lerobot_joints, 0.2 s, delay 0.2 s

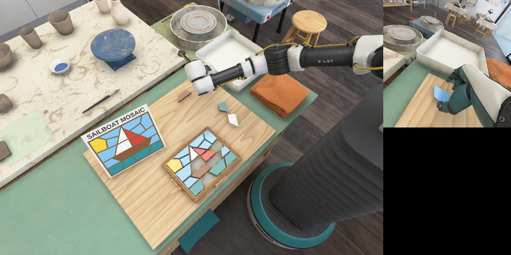R joints 2 57 56 30 -102 158, 157 -748 64, -3 -29 -96, -100 2 2, 35, tips 15 12 124, 15 81 126, 6 44 74, -10 41 66, -22 39 59. Torso joints 460. Base. Camera 701 -212 924, -32 -37 -87, -74 68 -1
{"j1.pos": 2.5, "j2.pos": 57.0, "j3.pos": 55.6, "j4.pos": 29.6, "j5.pos": -102.1, "j6.pos": 158.0, "grip.pos": 36, "thumb_x.pos": 15.3, "thumb_y.pos": 12.2, "thumb_z.pos": 124.5, "index_x.pos": 15.2, "index_y.pos": 80.9, "index_z.pos": 125.7, "middle_x.pos": 6.3, "middle_y.pos": 43.6, "middle_z.pos": 74.1, "ring_x.pos": -10.3, "ring_y.pos": 40.5, "ring_z.pos": 66.1, "little_x.pos": -21.8, "little_y.pos": 39.3, "little_z.pos": 59.2, "t1.pos": 460.2, "forward.pos": 0.0, "left.pos": 0.0, "turn_left.pos": 0.0}

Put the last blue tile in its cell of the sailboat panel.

{"j1.pos": 10.5, "j2.pos": 52.4, "j3.pos": 44.8, "j4.pos": 21.7, "j5.pos": -98.4, "j6.pos": 154.7, "grip.pos": 29, "thumb_x.pos": 15.3, "thumb_y.pos": 17.2, "thumb_z.pos": 124.5, "index_x.pos": 15.2, "index_y.pos": 75.9, "index_z.pos": 125.7, "middle_x.pos": 6.3, "middle_y.pos": 43.6, "middle_z.pos": 74.2, "ring_x.pos": -10.4, "ring_y.pos": 40.3, "ring_z.pos": 65.9, "little_x.pos": -21.6, "little_y.pos": 39.3, "little_z.pos": 59.2, "t1.pos": 460.2, "forward.pos": -0.1, "left.pos": 0.0, "turn_left.pos": 0.0}
